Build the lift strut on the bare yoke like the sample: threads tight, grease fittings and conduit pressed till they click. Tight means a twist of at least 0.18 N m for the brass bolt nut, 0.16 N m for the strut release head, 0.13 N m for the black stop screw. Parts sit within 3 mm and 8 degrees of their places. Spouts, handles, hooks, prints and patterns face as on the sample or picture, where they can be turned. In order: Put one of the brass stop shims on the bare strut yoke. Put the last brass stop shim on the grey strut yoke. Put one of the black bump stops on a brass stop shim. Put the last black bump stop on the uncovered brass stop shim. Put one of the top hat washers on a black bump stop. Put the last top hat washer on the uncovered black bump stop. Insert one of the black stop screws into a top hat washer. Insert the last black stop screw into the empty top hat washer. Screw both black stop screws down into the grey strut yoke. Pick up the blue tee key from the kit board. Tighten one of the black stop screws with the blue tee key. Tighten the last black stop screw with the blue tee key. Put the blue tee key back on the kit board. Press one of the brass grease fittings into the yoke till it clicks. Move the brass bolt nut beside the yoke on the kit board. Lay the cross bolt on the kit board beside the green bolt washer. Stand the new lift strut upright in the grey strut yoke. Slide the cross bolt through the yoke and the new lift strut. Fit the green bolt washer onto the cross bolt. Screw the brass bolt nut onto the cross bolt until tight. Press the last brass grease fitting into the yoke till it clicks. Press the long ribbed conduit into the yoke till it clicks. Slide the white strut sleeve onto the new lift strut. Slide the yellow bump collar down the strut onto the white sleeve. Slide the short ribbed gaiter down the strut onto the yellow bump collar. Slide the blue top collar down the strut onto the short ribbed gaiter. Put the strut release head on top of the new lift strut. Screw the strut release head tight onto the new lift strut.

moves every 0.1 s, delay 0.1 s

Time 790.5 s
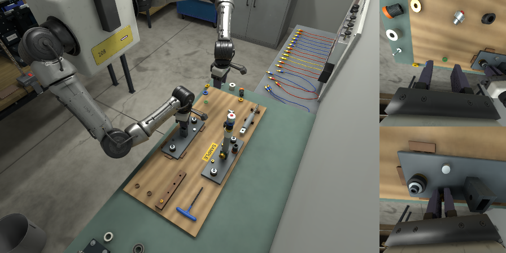C551 R493709423500600500472500404010e431670370 L536679462500600500447500415040e536600536

R499500500500500501508
hold
hold
hold
hold
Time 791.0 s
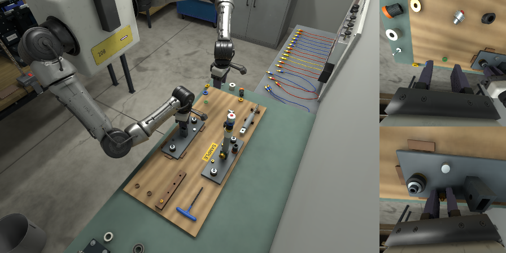C551 R493709423499600500472500404018e431670370 L536679462500600500447500415040e536600536

L501499500
R500495500 L503496501501499502500
R500488500500500500522 L508495502502498505500
R501475500500501500500 L519504504503495509500
R501462500500502500500e514487491 L529515507504493512500
R501453500500503500500e524474481 L532523508505493514500
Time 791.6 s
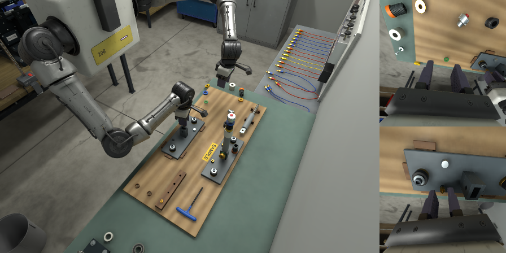C551 R493701423499600500471500404028e432669370 L542680463490599503452498412040e536600536

R500449497499503500500e529464475 L533525507506493514497
R497449491499503500500e526459470 L532526507507492514500
R493452484500503500500e519455465 L531527508507492514500
R488461472500504501500e507453456 L528529507507493513500
R484472461500504501500e494452450 L524529505507494511500
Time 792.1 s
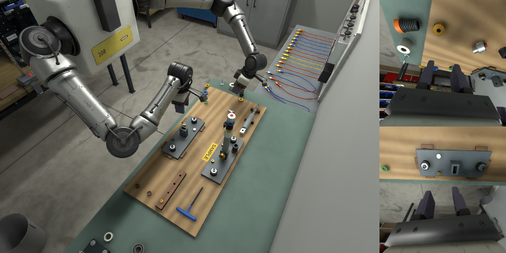C551 R491674418501600500466500406040e445650356 L559694468462592511466497406037e538609524

R481485453500503501500e480456449 L514524503505496508500
R479493450501503501500e467469454 L505516502503497504500
R478498451501504501500e459483462 L501508502
R479500451500504500500 L500503502501500500500
R480501451500503500500
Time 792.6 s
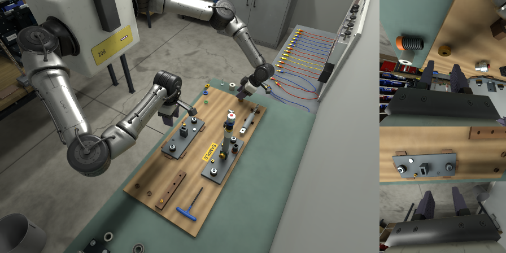C551 R481668393500600500459500409040e432631331 L564703469452587514472500404037e538619511

R479501450500503501500
R479500450500503500500
R479500451500504500500
R479500452500504500500
R480500451499503500500
